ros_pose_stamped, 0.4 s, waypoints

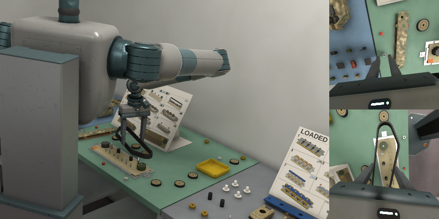R 448 -85 911, -1 0 -100, -69 72 1, 75. L 649 268 859, 0 0 -100, -49 -87 0, 30. Base. Camera -1061 -639 1658, 90 25 -35, 30 -95 8
right_pose: {position: {x: 0.4477, y: -0.0852, z: 0.9106}, orientation: {x: 0.373, y: -0.928, z: -0.002, w: 0.002}}
right_gripper: {position: 0.0755}
left_pose: {position: {x: 0.6493, y: 0.2675, z: 0.8594}, orientation: {x: -0.968, y: 0.251, z: -0.001, w: 0.001}}
left_gripper: {position: 0.0301}
base: {forward: 0.0000, left: 0.0000, turn_left: 0.000}

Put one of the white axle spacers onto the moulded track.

right_pose: {position: {x: 0.4477, y: -0.0373, z: 0.8879}, orientation: {x: 0.506, y: -0.863, z: -0.004, w: 0.000}}
right_gripper: {position: 0.0655}
left_pose: {position: {x: 0.6492, y: 0.2680, z: 0.8594}, orientation: {x: -0.968, y: 0.251, z: -0.001, w: 0.001}}
base: {forward: 0.0001, left: 0.0002, turn_left: 0.001}
